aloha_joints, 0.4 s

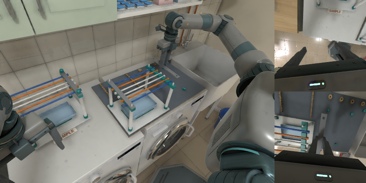R joints 100 59 -88 119 -81 97 78, 513 -314 227, 2 -1 -100, -29 -96 0, 21. L joints 115 67 -102 107 -78 98 -140, 532 434 264, 0 0 -100, 0 -100 0, 128. Torso joints 730. Base. Camera 232 421 736, 37 -61 -70, -81 -58 7
[2.009, 1.169, -1.784, 1.861, -1.353, 1.705, -2.451, 1.00, 1.753, 1.027, -1.536, 2.083, -1.416, 1.686, 1.354, 0.16, 0.730, 0.000, 0.000, 0.000]

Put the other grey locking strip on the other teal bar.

[2.011, 1.168, -1.782, 1.861, -1.352, 1.707, -2.450, 1.00, 1.802, 0.864, -1.498, 2.112, -1.309, 1.700, 1.571, 0.13, 0.729, 0.000, 0.000, 0.000]
